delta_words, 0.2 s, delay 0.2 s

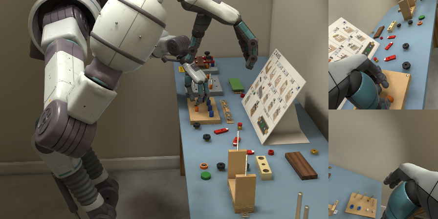R 119 344 1015, 1 100 1, 97 -1 -24, 119, tips 21 -14 152, 30 130 154, 6 130 155. L 115 813 1842, 0 100 1, -73 -1 68, 22, tips 21 -37 153, 34 -79 154, 9 -79 154. Base. Camera 1696, -1 42 91, 100 3 0

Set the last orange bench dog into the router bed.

R right 0t500500500i500500500m500500500 L left 1 down 2 away 1 tipaway 0t500500500 B500500500
